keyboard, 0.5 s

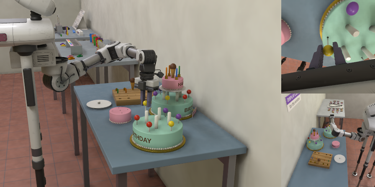R 25 556 1580, -3 100 -5, 78 -1 -63, 24. Base. Camera 709, 0 30 95, 100 0 0

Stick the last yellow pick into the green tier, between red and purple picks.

> f16 w1 x10
